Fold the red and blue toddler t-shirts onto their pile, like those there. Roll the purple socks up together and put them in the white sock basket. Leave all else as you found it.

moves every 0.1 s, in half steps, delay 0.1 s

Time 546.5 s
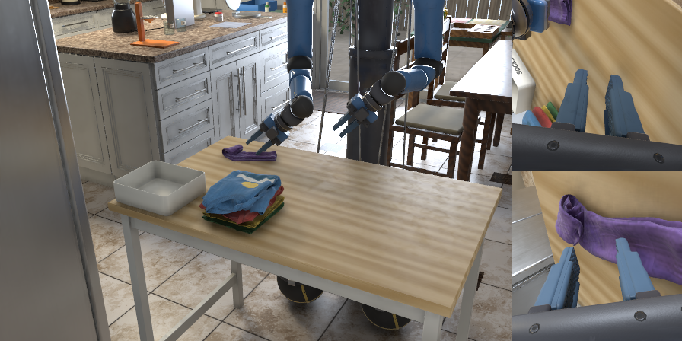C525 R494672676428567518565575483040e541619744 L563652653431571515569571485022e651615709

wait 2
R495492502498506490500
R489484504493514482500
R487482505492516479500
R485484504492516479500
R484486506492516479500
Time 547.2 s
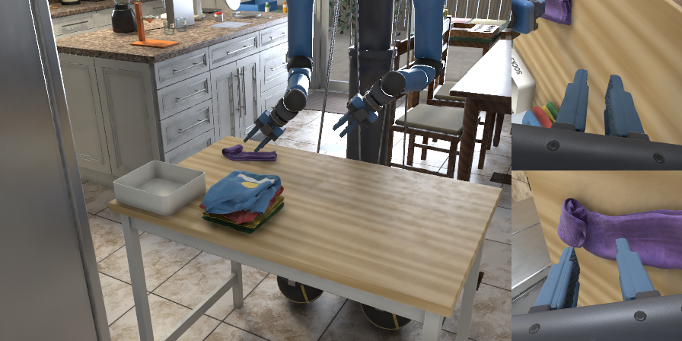C525 R492670677437575521571566475040e541619743 L563652653431571515569571485022e651615709

R484488506492516479503
R483492508492516479500
R483494510492516479500
R481498513489518480500
R476500514485520480500
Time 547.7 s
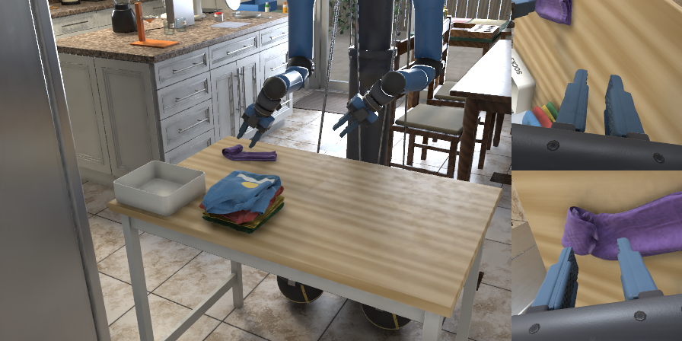C525 R487667679457588522577548459043e541619740 L563652653431571515569571485022e651615709

R473500516482522481500
R470500519484522482500
R469502521484520482500
R468502523484520482500
R471502522485522480500
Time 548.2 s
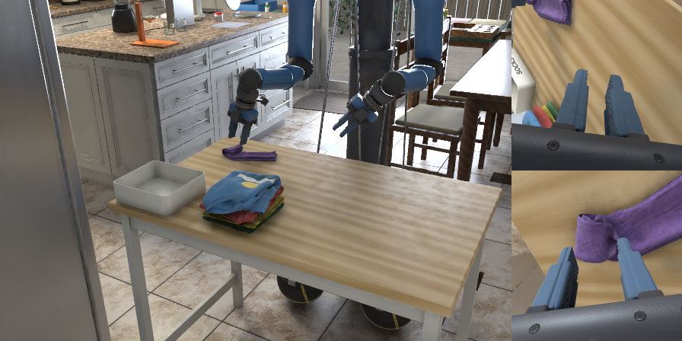C525 R480668684479597514574526438043e540619739 L563652653431571515569571485022e651615709

R477502518483522479500
R483504514482522481500
R489506510484520482500
R496514505487518485500
R501522503487516490500
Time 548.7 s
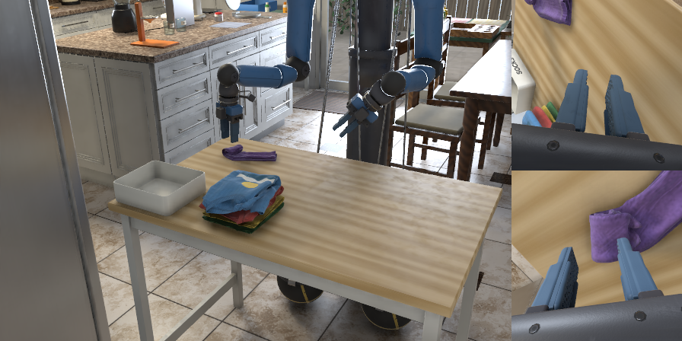C525 R474669688499600501562501422043e537619737 L563652653431571515569571485022e651615709

R504528502486514492500
R504532502488512492500
R502528501494508495500
R499522502
R500518500
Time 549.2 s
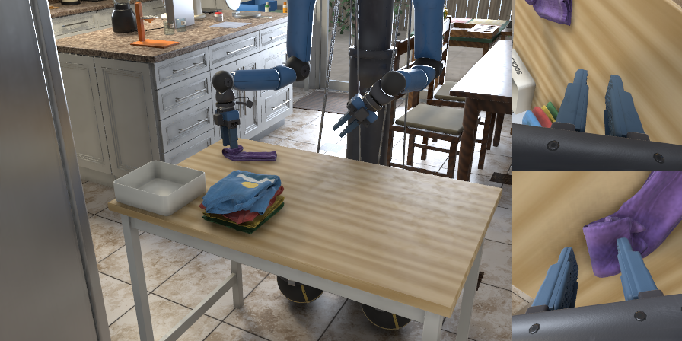C525 R474676689506599490552488415043e538619738 L563652653431571515569571485022e651615709

R500516500
R500514500
R500510500
hold
hold
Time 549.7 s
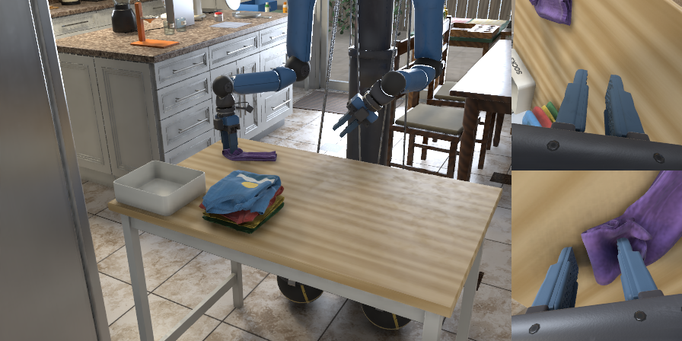C525 R474680689506599489552488415043e538619738 L563652653431571515569571485022e651615709

R502504496498500499494
R504504495496500498487
R505502494496500498500
R505502494497500497483
R504504495
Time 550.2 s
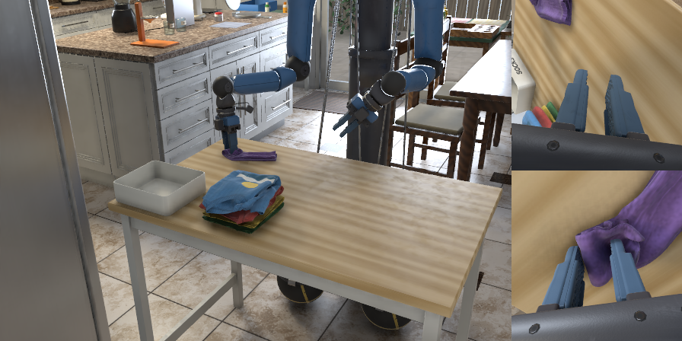C525 R475680687508599487552485416026e538619738 L563652653431571515569571485022e651615709

R502504496500500500495
R502502496500500500500
R503504497500500500496
R503504497498500499500
R502504496498500499493
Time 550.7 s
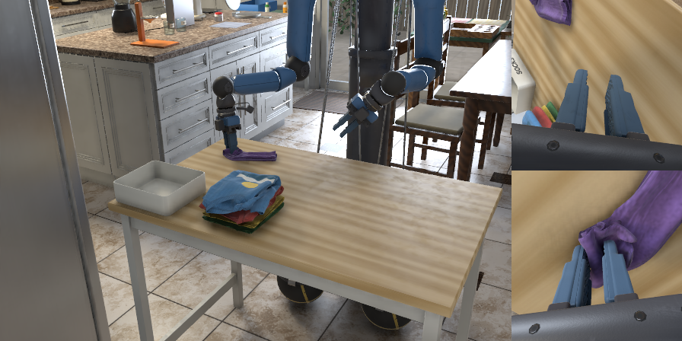C525 R476680686509599485551483416018e538619737 L563652653431571515569571485022e651615709

R502504496502500501500
R503502497504500502496
hold
R502504496504500502500
hold
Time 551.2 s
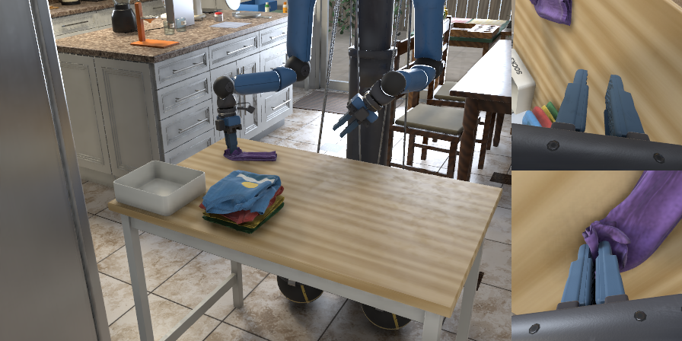C525 R476680686508599486551484416007e538619738 L563652653431571515569571485022e651615709

R503502497504500502500
hold
hold
R500504500
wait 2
R501494498506498505500
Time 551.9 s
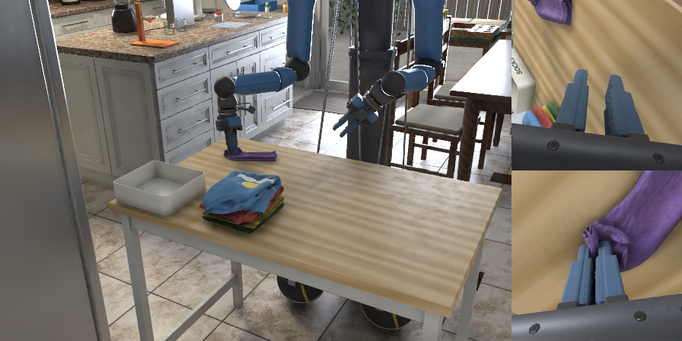C525 R476680685507599488551486415007e538619737 L563652653431571515569571485022e651615709

R501486498515496511500
R503482499518496513500
R503480499519498511500
R503482499519498511500
R503484497518496513500
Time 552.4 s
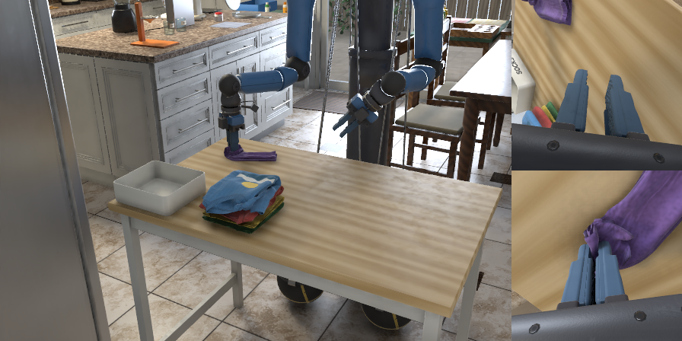C525 R477676685499600501554501416007e538619737 L563652653431571515569571485022e651615709

R503484497518492514500
R503486497518490514500
R504488495519490515500
R507488494519490515500
R508488492519488515500
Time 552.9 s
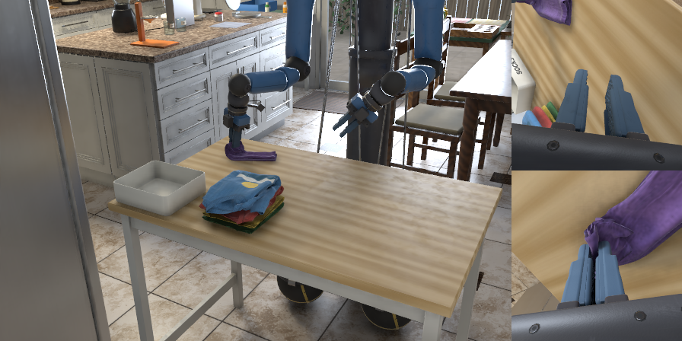C525 R478673684485597518558523422007e537618735 L563652653431571515569571485022e651615709

R507490494519488515500
R507494494519488515500
R509498495519488515500
R509498495517488516500
R507500494516486518500
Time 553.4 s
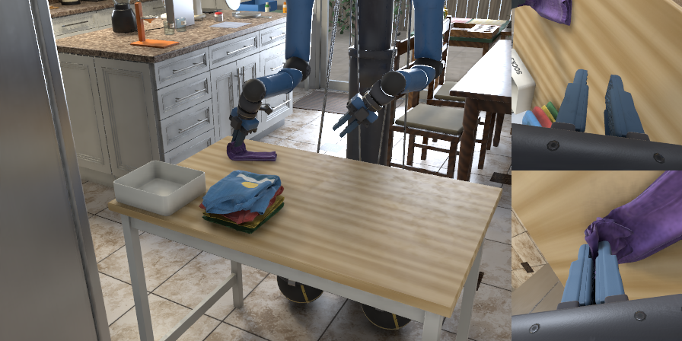C525 R480670682469589533561545435007e537618733 L563652653431571515569571485022e651615709

R507500494514484517500
R509500495514484517500
R509500495514484517500
R509502495514484517500
R510502493514484517500
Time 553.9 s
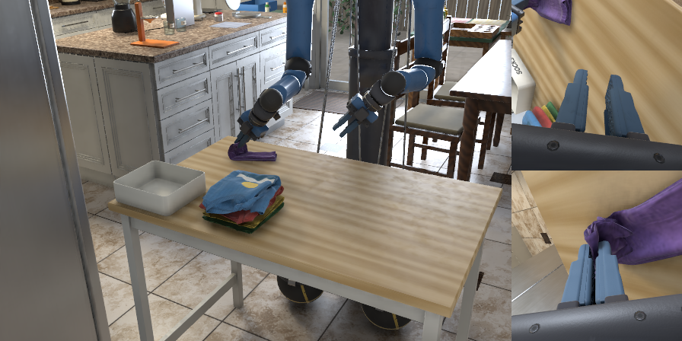C525 R482670681449577539560564452007e538618733 L563652653431571515569571485022e651615709

R509502495514486517500
R505500498509492510500
R503500499
R500500500
hold
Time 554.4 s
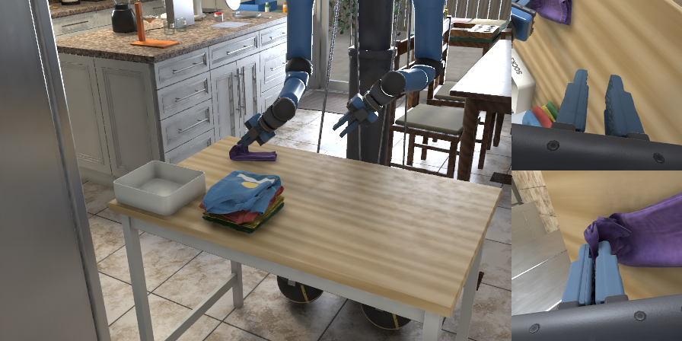C525 R484671679437567540556574464007e539618733 L563652653431571515569571485022e651615709

R500500500500498500500
R503500497503496503500
R508500497505492509500
R511500496505490509500
R511500496505490509500
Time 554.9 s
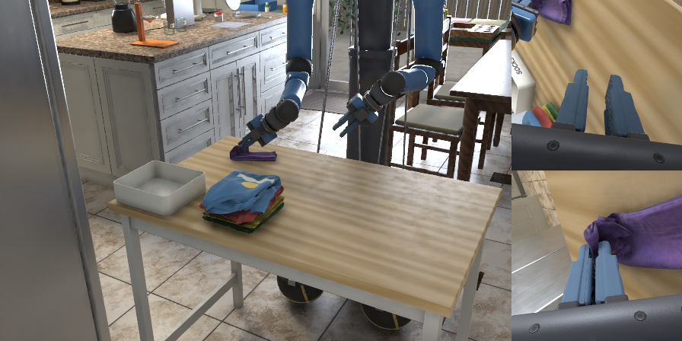C525 R485671679433564538555577468007e539618733 L563652653431571515569571485022e651615709

R511500496505490509500
R509502495505488509500
R509502495505488509500
R511502496505490509500
R511502496503492508500
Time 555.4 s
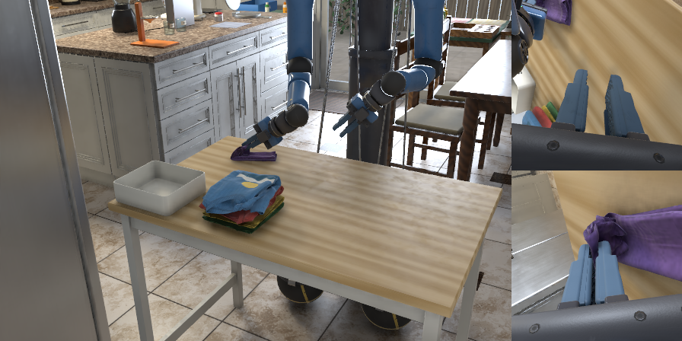C525 R488671678424556534551583477007e540619735 L563652653431571515569571485022e651615709

R508502497502492505500
R510506498501490503500
R510508498501490503500
R510508498502490505500
R509508500502492505500
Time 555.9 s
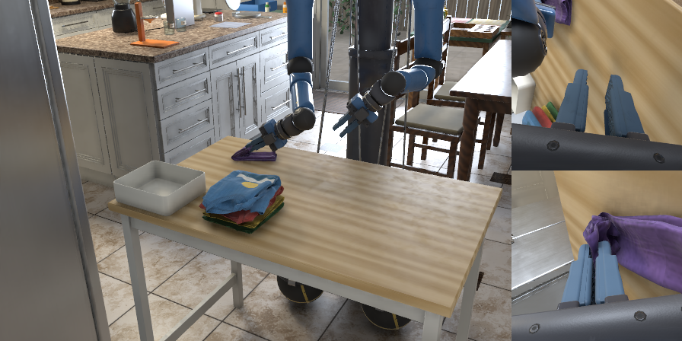C525 R490673677419552528549586483007e540619736 L563652653431571515569571485022e651615709

hold
R503500499500498500500
hold
R500500500
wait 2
R500500500 L502504486489510495500
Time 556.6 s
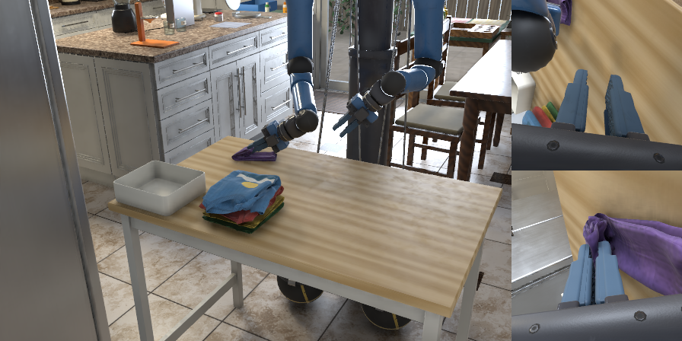C525 R491674677417550526548586485007e541619737 L563652653431571515569571485022e651615709

R500502500499500497500 L502510470480520491503
L503512464475524491500
R500504500499500497500 L503510464475524491500
R500504500 L502510466476524489500
R500502500499498497500 L501510468474524489504
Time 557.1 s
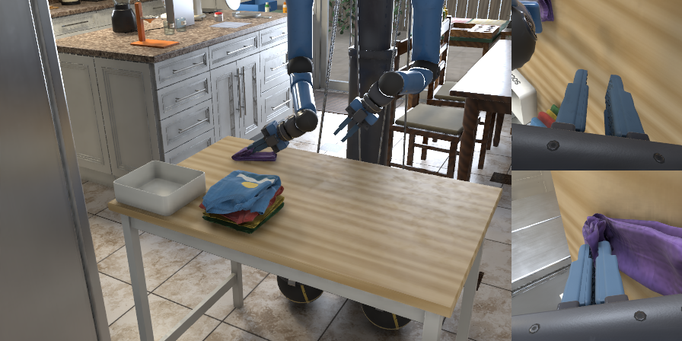C525 R491674677418552525549586484007e541619738 L564654646438577513569562462022e646617703

R500502500 L501510468474524489500
R500504500499500497500 L501510468476524489500
R500504500500500496500 L499508467475524491500
R500502500 L499508467475524491500
R502502501 L499510467476524489500
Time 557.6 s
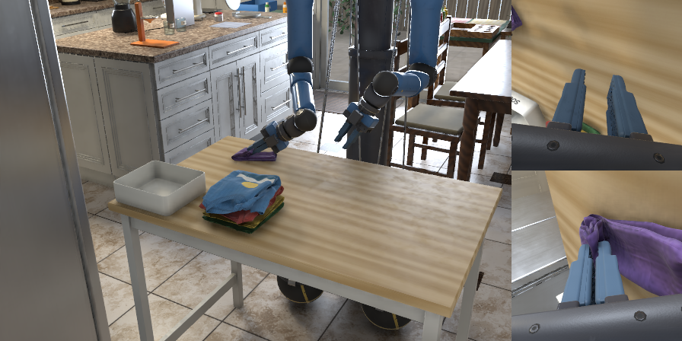C525 R491675676420554524552584484007e541619738 L564657637448585507562543434026e642618696

R502504501499500497500 L498510466476524489503
R500504500 L498508466475524491500
R500504500499498497500 L497506468475524491504
R500504500499498497500 L497508468474524490500
R500502500499500497500 L497508468476524489500
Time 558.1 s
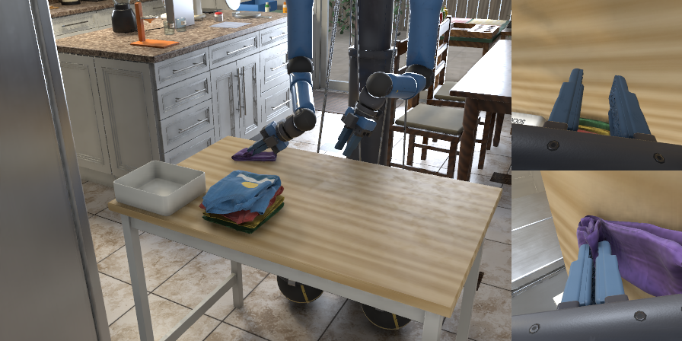C525 R492676676421556523554583484007e541619739 L563660627457590498547520414030e638619691

R500502500499500497500 L495506467486528487500
R500504500500500496500 L495506467493532486503
R500504500500500496500 L495508467498532484500
R500502500499498497500 L492508468498532484500
R500504500499498497500 L492506468498534484500
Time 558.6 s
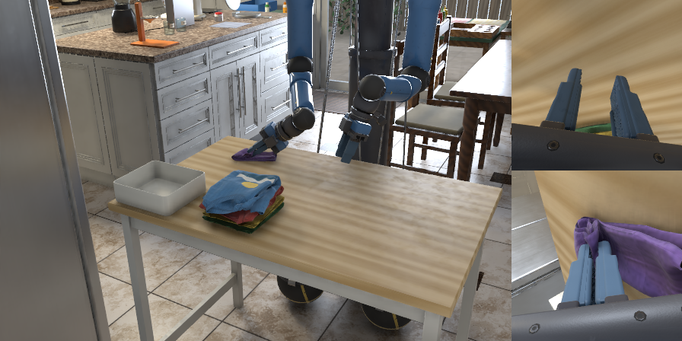C525 R492677676422559523556581483007e541619739 L562662618467594497522505403033e631618682

R500504500499500497500 L494506469498534484503
R500502500499500497500 L494504469498532484500
R500504500500498496500 L492504468498532484500
L490506467498534484500
R500504500499500497500 L490506467498534484503
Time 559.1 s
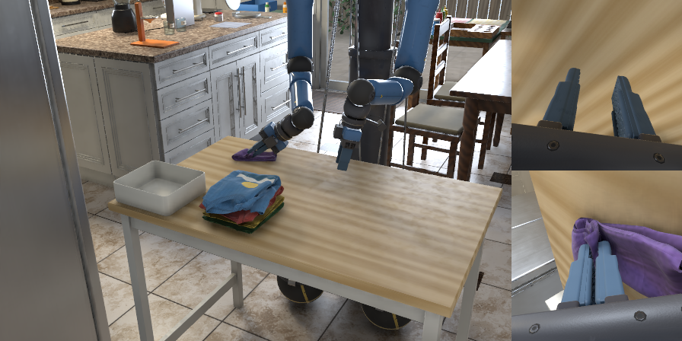C525 R492678676424561522559579483007e541619740 L560664609482598504491503400036e620615669

R500506500497500497500 L490504467498534484500
R500506500498500495500 L490504469498534484500
R500508500 L490504469498532484500
R500508500500498496500 L490504469498530486500
R500508500 L491502481500520491500
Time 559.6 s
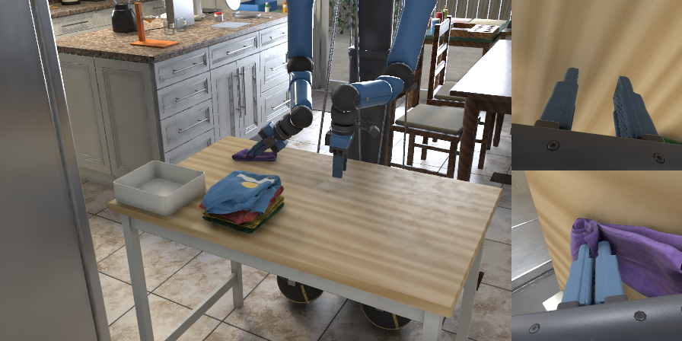C525 R492678676425563521560578482007e541619740 L558665601499600507460506409039e610610658

L496502494
hold
hold
hold
hold
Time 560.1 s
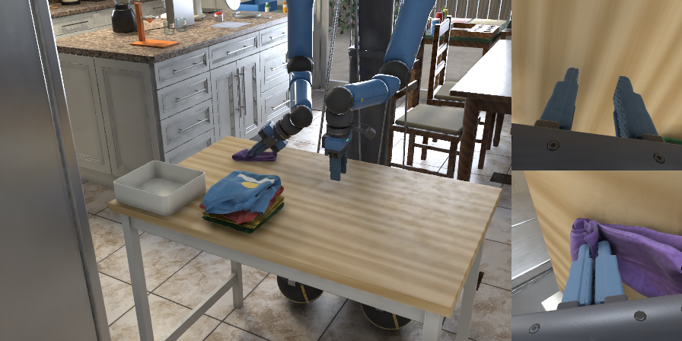C525 R492678676425563520561577483007e541619741 L557666598503600506452507412039e607608655

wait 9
R504508495499496497500
R509506491499492497500
R512506488501490498500
R513506486501490498500
R516506483499484497500
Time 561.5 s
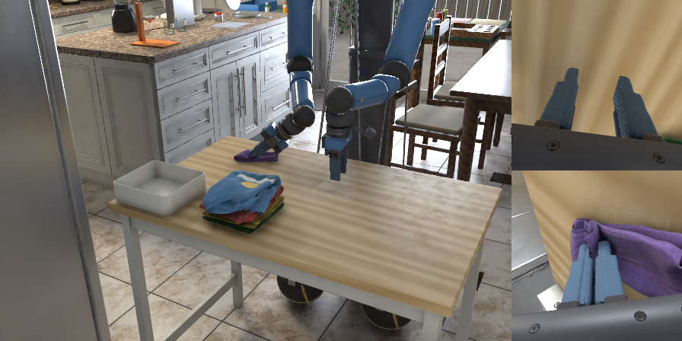C525 R493678674424563517562577486007e541619741 L557666598503600506452507412039e607608655

R518506480499478497500
R521506479501476498500
R524506476501476498500
R526506470499476497500
R528506467499476497500
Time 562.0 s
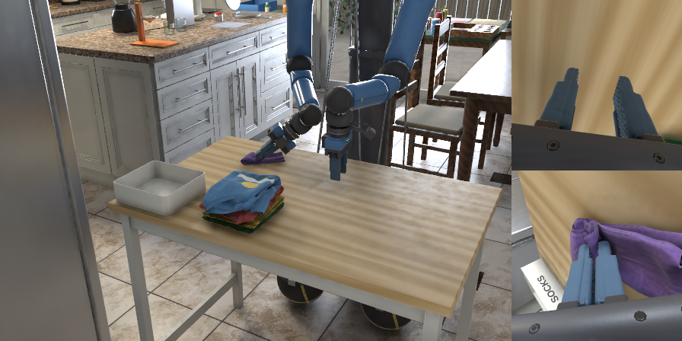C525 R499678668423563501563577499007e540619744 L557666598503600506452507412039e607608655

R531506466501476498500
R533506466501476498500
R533506465499476497500
R534506463501476498500
R536506459501476498500
